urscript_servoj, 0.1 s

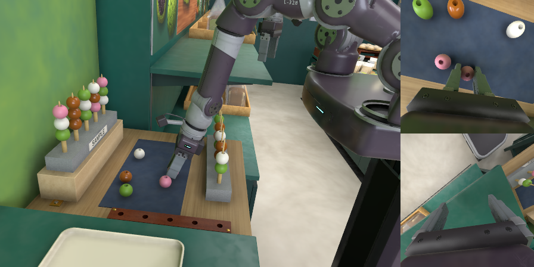R joints 54 -1 18 126 0 37 -29, 219 -405 259, 0 0 -100, 43 90 0, 94. L joints -28 59 19 89 -110 11 -39, 488 11 -8, 35 3 -94, 8 -100 0, 31. Torso joints 783. Base. Camera 393 740 450, 3 -91 -42, -99 -8 9
servoj([0.9401, -0.0259, 0.3144, 2.2014, 0.0063, 0.6492, -0.4977]) # right
rq_move(0) # right
servoj([-0.4828, 1.0301, 0.3308, 1.5472, -1.9219, 0.2001, -0.6750]) # left
rq_move(172) # left
set_torso([0.783])
set_base([0.000, 0.000, 0.0000])

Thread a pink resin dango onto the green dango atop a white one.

servoj([0.9418, -0.0277, 0.3146, 2.2032, 0.0069, 0.6484, -0.4999]) # right
servoj([-0.4879, 0.9994, 0.2928, 1.6073, -1.8756, 0.1985, -0.7174]) # left
rq_move(252) # left
set_base([0.000, 0.000, -0.0002])
